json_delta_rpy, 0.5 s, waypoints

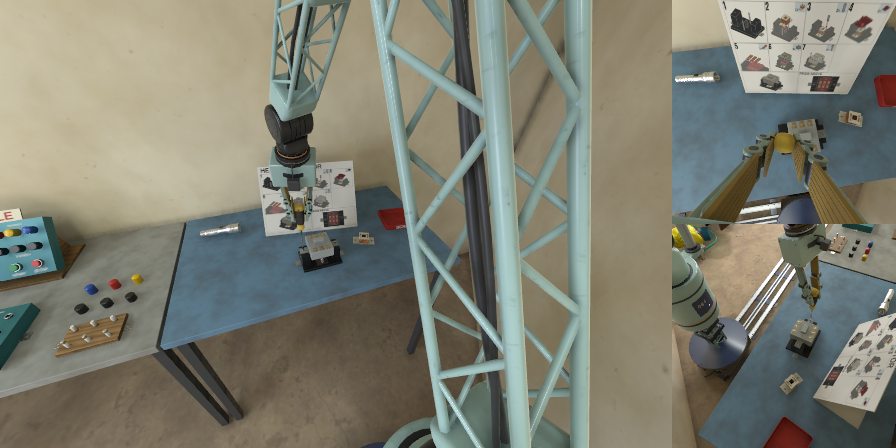R 742 62 240, 27 -5 -96, -29 -96 -3, 31. Base. Head -20 38. Camera 61 181 725, 74 -27 -61, -34 -94 0

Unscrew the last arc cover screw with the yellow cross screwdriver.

{"arm": {"position": {"x": 1.9, "y": -2.2, "z": -1.9}, "rotation": {"roll": -0.7, "pitch": 0.2, "yaw": 25.7}, "grip": 0.00}, "base": {"forward": 0.0, "left": 0.4, "turn_left": 0.0}, "head": {"pan": -0.7, "tilt": 0.0}}
